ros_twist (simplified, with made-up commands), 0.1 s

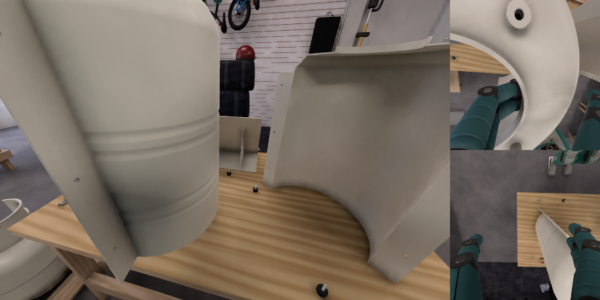R 387 -469 1140, 0 0 -100, 0 100 0, 126, tips 0 -75 146, 12 74 147, -12 74 147. L 535 166 1156, 0 -21 -98, 3 -98 21, 69, tips 0 96 133, 12 10 130, -12 10 130. Base. Head 8 28. Camera 198 13 1072, 87 12 -47, 14 -99 0

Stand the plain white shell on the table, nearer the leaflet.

right_twist: {linear: {x: 0.000, y: 0.000, z: 0.000}, angular: {x: 0.00, y: 0.00, z: 0.00}}
right_gripper: {position: 0.126}
right_thumb: {thumb_x: 0.000, thumb_y: 0.000, thumb_z: 0.000}
right_index: {index_x: 0.000, index_y: 0.000, index_z: 0.000}
right_middle: {middle_x: 0.000, middle_y: 0.000, middle_z: 0.000}
left_twist: {linear: {x: 0.010, y: -0.026, z: -0.001}, angular: {x: -0.04, y: 0.02, z: 0.56}}
left_gripper: {position: 0.053}
left_thumb: {thumb_x: 0.000, thumb_y: 0.000, thumb_z: 0.000}
left_index: {index_x: 0.000, index_y: 0.000, index_z: 0.000}
left_middle: {middle_x: 0.000, middle_y: 0.000, middle_z: 0.000}
cmd_vel: {linear: {x: 0.000, y: 0.000}, angular: {z: 0.00}}
head: {pan: 0.00, tilt: 0.00}
